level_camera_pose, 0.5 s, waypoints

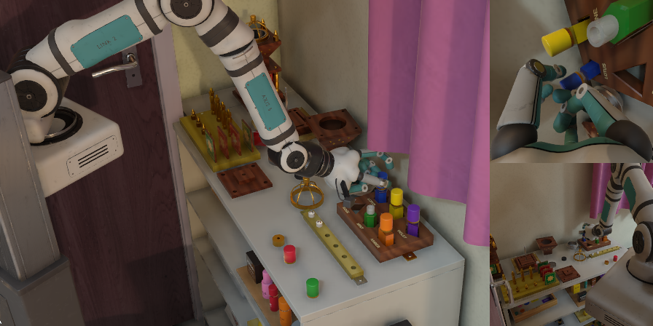R 223 1029 1441, 81 53 27, -45 26 85, 31, tips 0 -26 146, -22 7 87, -9 -14 111, -16 22 147, -39 -13 146. Base. Camera 1115, -4 55 83, 100 8 0
R556757610581553527455526585031t500500500i500500500m500500500r500500500l500500500 B500500500

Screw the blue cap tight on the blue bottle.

R557757610552552568415526545033t500500499i501499506m498498493r500500499
